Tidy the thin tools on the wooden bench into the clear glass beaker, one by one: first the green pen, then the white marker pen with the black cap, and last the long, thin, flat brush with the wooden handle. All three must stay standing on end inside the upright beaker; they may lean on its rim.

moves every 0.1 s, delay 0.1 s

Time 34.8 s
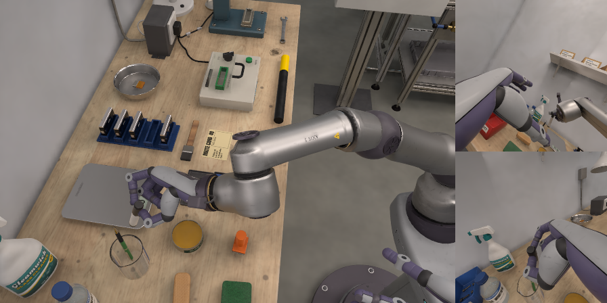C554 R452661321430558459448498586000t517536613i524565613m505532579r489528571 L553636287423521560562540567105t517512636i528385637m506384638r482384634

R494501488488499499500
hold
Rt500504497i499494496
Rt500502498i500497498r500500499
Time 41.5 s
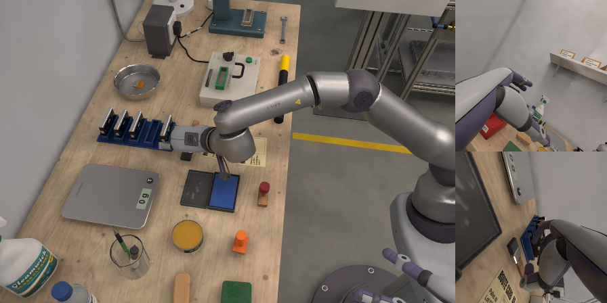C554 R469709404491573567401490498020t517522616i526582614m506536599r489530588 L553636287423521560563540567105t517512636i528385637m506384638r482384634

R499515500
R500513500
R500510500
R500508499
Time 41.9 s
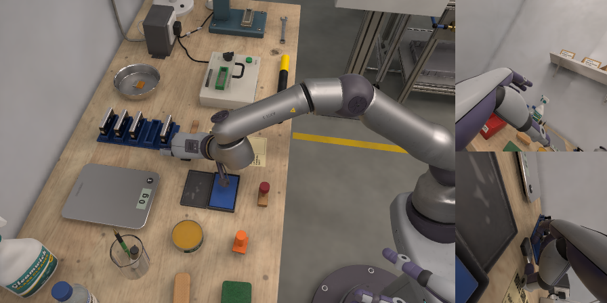C554 R469715404491573567401490498020t517522616i526582614m506536599r489530588 L553636287423521560563540567105t517512636i528385637m506384638r482384634

R500507500
hold
Rt504499500
hold
hold
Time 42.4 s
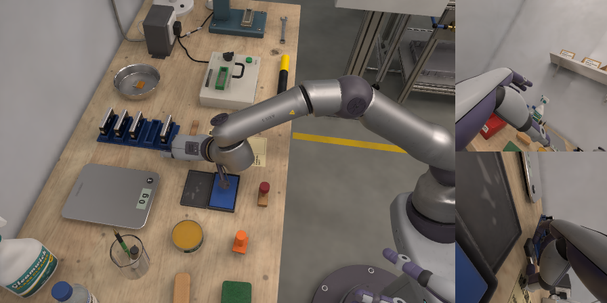C554 R469715404491573567401490498020t515523615i526582614m506536599r489530588 L553636287423521560563540567105t517512636i528385637m506384638r482384634

R500503501t505499501
R500501501t504502499i500497500
R499501501t502504498i499495500
hold
R500501500t501504498i500495500
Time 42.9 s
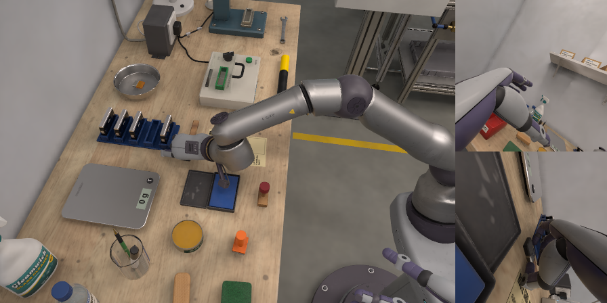C554 R469715404491573567401490498014t517526614i526577614m505536599r489530588 L553636287423521560563540567105t517512636i528385637m505384638r482384634

Rt501504499i500495500
Rt500505499
Rt500502499i500499499
Rt501506498i500496497m500498496r500499496
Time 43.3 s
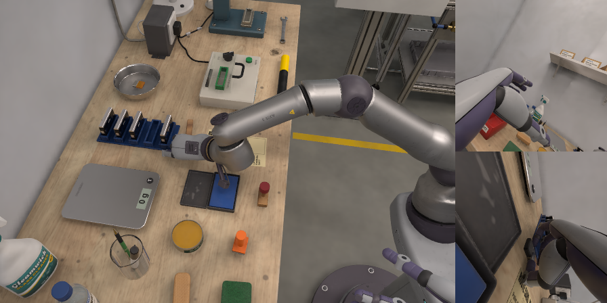C554 R469715404491573567401490498010t517529613i525574614m506536599r489530588 L553636287423521560563540567105t517512636i528385637m506384638r482384634

Rt501509497i499491495m500498495r500498495
Rt501507498i499494497m500498495
R500499500t501504499i500496500m500498495r500499495
R500497500i500497500m500498495r500499495
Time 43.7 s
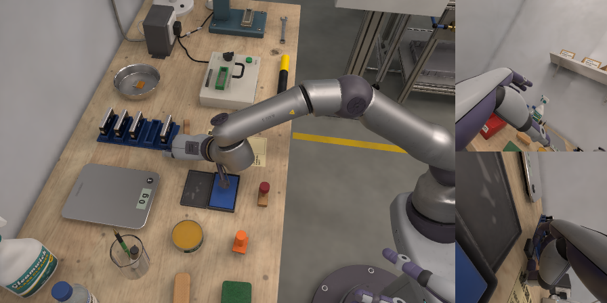C554 R469715404491573567401490498007t517530613i525573613m506534593r489528583 L553636287423521560563540567105t517512636i528385637m506384638r482384634

R500493500m500498495r500499495
R500490500t501506498i500495499m500498495r500499495
R500489500i500495498m500499495r500499495
R499489500m500499495r500499495
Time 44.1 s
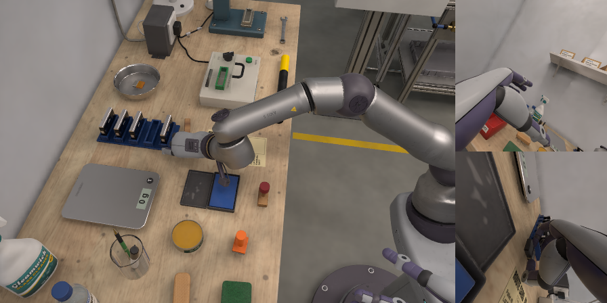C554 R469712404491573567401490498006t517530613i525573614m505531587r489527576 L553636287423521560563540567105t517512636i528385637m505384638r482384634

R499487500m500499495r500500496
R500486500
R501487500m500500497r500501498
R500492500
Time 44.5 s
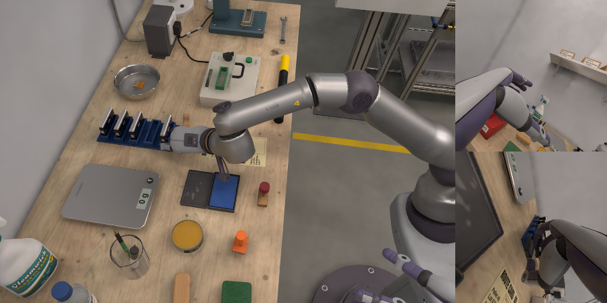C554 R469707404491573567401490498006t517530614i525573614m505531582r489527572 L553636287423521560563540567105t517512636i528385637m506384638r482384634

Rm500501498r500501498
hold
hold
R499485497498501500500
R497469492495502501500
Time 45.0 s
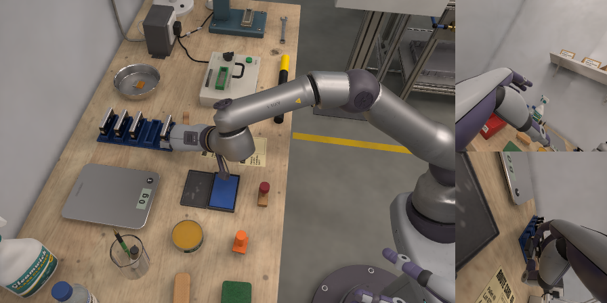C554 R469705404491573567401490498006t517530614i525573614m506532580r489528570 L553636287423521560563540567105t517512636i528385637m505384638r482384634

R495460481488504504500t501507497m500500499
R493460472482506506500t501506497
R491463465478507507500
R490472462476507507500
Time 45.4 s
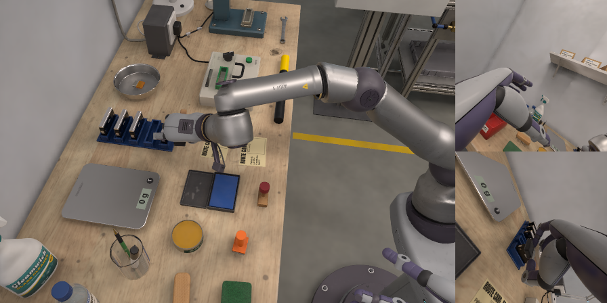C554 R467690396490583555401485506006t517530613i525573614m505532579r489528570 L553636287423521560563540567105t517512636i528385637m506384638r482384634

R490476459476507508500t501507497i500495498
R490478459476507508500t501508497i500493497
R490480460475507508500t501510496i500492496
R490481460475507508500t501511496i499491496
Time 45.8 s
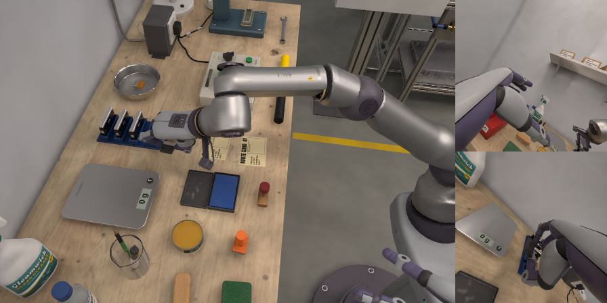C554 R462678374484597519406479526006t517530613i525573613m506532579r489528570 L553636287423521560563540567105t517512636i528385637m505384638r482384634

R490482460475507508500t501512495i499490495
R490484460475507508500
R490485460475507508500
R490486460475507508500t502513495
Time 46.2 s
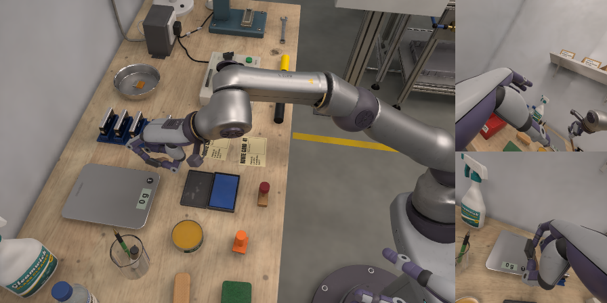C554 R458671358474596488411481542005t516530613i525572613m506532579r489528570 L553636287423521560563540567105t517512636i528385637m506384638r482384634

R490487460475507508500
R491488460475507508500
R491490459475507508500
R491492461476507507500
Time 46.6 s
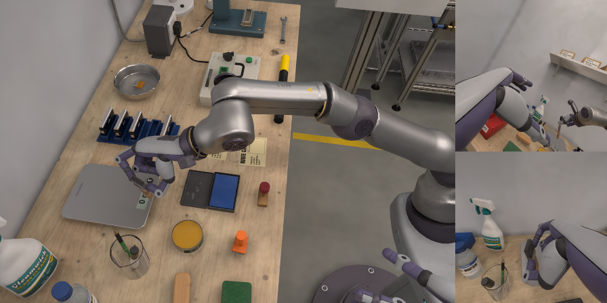C554 R453665338460581458419490557005t516530614i525572613m505532579r489528570 L553636287423521560563540567105t517512636i528385637m505384638r482384634

R492493465478506506500
R494494472482505505500
R497497484490503503500
Rt502509495i500494498m500500499
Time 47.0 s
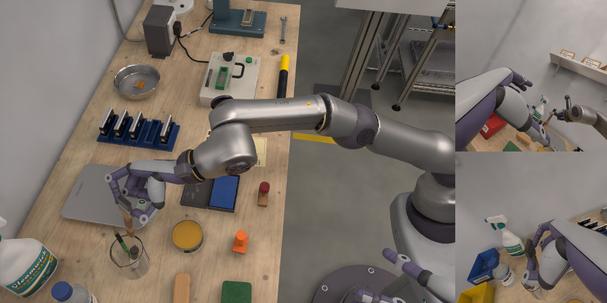C554 R449661321448559438425504566005t516530614i525572613m506532579r489528570 L553636287423521560563540567105t517512636i528385637m505384638r482384634

Rt502506497i500497500
hold
R500501501t501506497i500496499
R499507503499501499500
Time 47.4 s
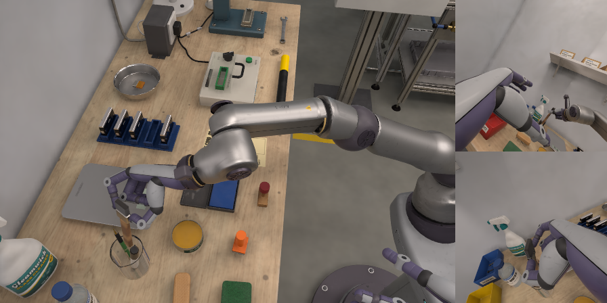C554 R449661321448558438426504567006t517530614i525573615m506532578r489528570 L553636287423521560563540567105t517512636i528385637m506384638r482384634

R498514504497502497500
R499522503499502497500
R500528501502501498500
R500530500504500499500
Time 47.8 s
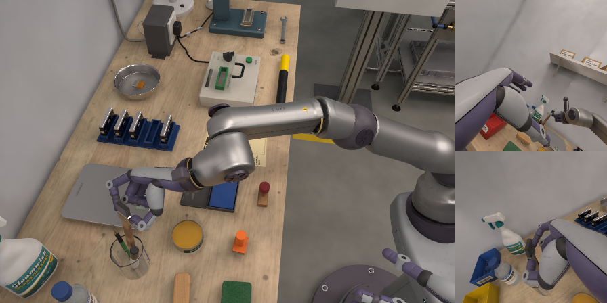C554 R448667322448559438427508568006t516530613i525573615m505532578r489528570 L553636287423521560563540567105t517512636i528385637m505384638r482384634

R500531499504500499500
R500528498503500499500
R499525499503500499500
R499520500502501499500
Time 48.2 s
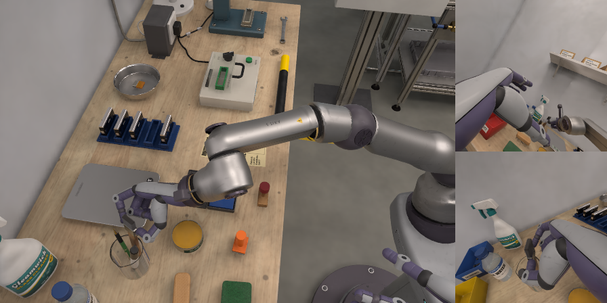C554 R448680322449563441427505568006t516530613i525573615m505532578r489528570 L553636287423521560563540567105t517512636i528385637m506384638r482384634

R500516500
R500512500
R500509500
R500505500
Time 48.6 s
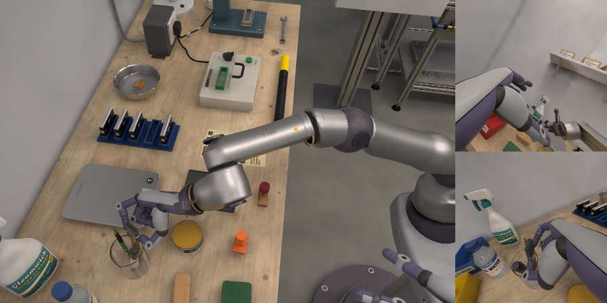C554 R448687322449564443428504569006t517530613i525573615m506532578r489528570 L553636287423521560563540567105t517512636i528385637m506384638r482384634

hold
hold
R500502500t501508497i499493496m500500501
R500503500t501507498i500494497
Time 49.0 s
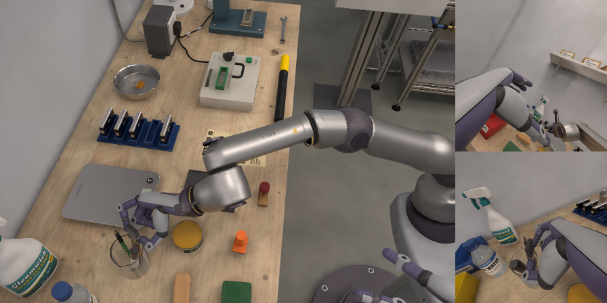C554 R448688322449564443428504569006t517530613i525573614m506532578r489528570 L553636287423521560563540567105t517512636i528385637m506384638r482384634

Rt500502499i500498499m500500501
R500503500t499500500i500501501m500500499
Rt499499500i500502501m500500499
Rt499498500i500503500
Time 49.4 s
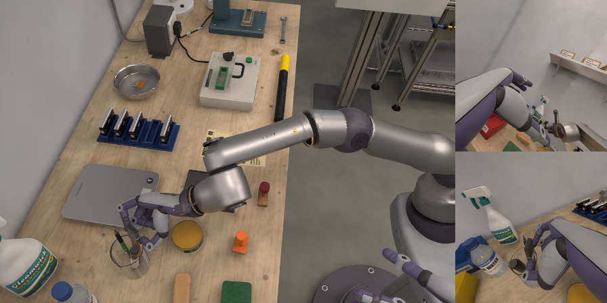C554 R448689322449564443428505569007t517529613i525574615m506532578r489528570 L553636287423521560563540567105t517512636i528385637m505384638r482384634

Rt500497501i500503500
Rt500495502i500505499m500500503r500500503
Rt501494503i501506500m500502510r500501509
Rm500501513r500501512
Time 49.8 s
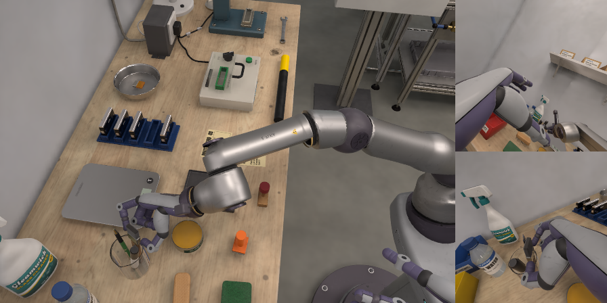C554 R448689322449564443428504569013t516525615i526578614m505532579r489528572 L553636287423521560563540567105t517512636i528385637m506384638r482384634

Rm500502513r500501512
Rt500499500i500501500m500503510r500502509
Rm500503507
Rm500503505r500501503
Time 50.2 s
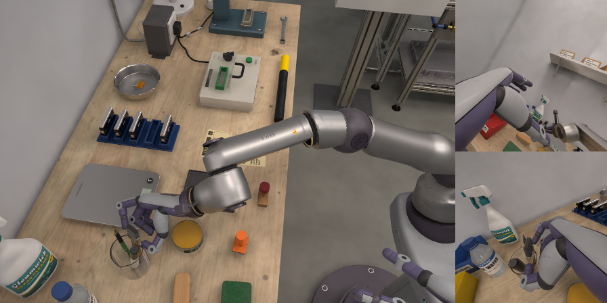C554 R448689322449564443428504569020t517522616i526582615m506535596r489530586 L553636287423521560563540567105t517512636i528385637m506384638r482384634

hold
hold
R506489508
R513477518
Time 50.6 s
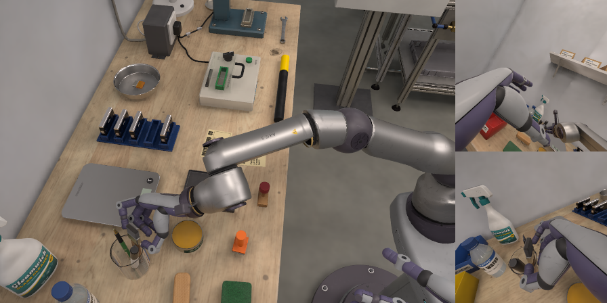C554 R449688323449564443428504569021t517522616i526582615m505537598r489530588 L553636287423521560563540567105t517512636i528385637m506384638r482384634

R520470528
R525471532t500496501i500502503
R529472536t500491510i501508514
R530477536t500489517i500510523
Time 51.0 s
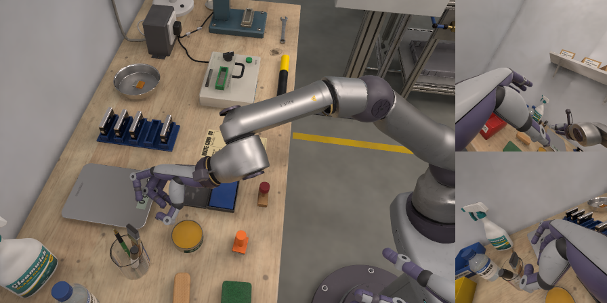C554 R459675337448564443428504569026t517518619i526585619m505537598r489530588 L553636287423521560563540567105t517512636i528385637m506384638r482384634

R528481533t499485518i500513519
R522485525t497482511i501517510
R512492515t499482504i502519502
Rt501485500i501513500
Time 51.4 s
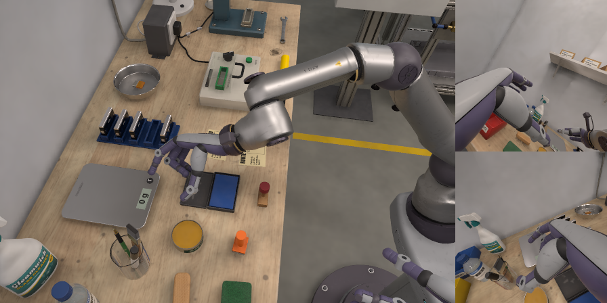C554 R469668348449564443428504569057t515497637i527605639m505537598r489530588 L553636287423521560563540567105t517512636i528385637m505384638r482384634

R500501500i501509499
Rt501495499
hold
hold
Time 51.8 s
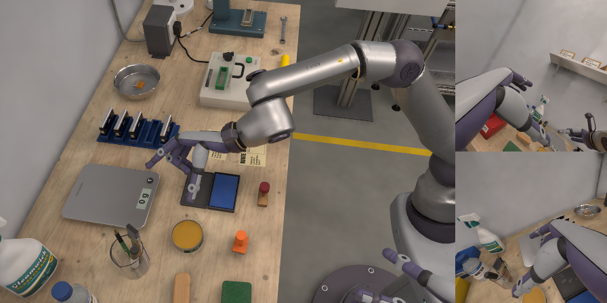C554 R469668348449564443428504569071t517488636i528614638m506537598r489530588 L553636287423521560563540567105t517512636i528385637m505384638r482384634

hold
hold
hold
hold
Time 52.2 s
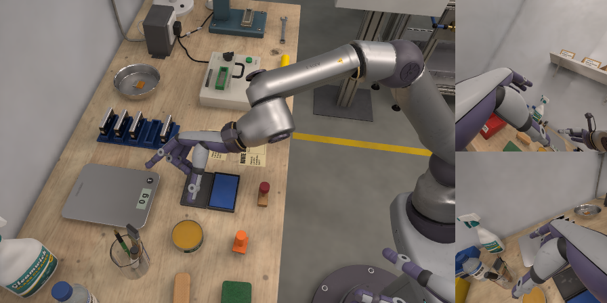C554 R469668348449564443428504569071t517488636i528614637m505537598r489530588 L553636287423521560563540567105t517512636i528385637m505384638r482384634

hold
hold
hold
hold
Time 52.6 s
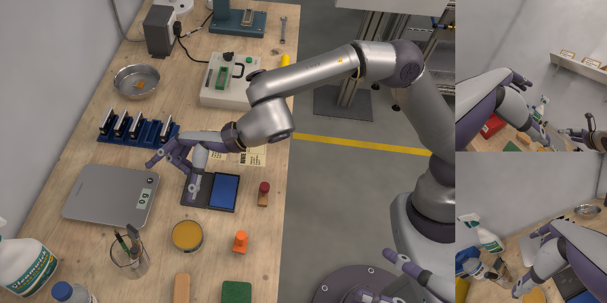C554 R469668348449564443428504569071t517488636i528614637m506537598r489530588 L553636287423521560563540567105t517512636i528385637m505384638r482384634

done
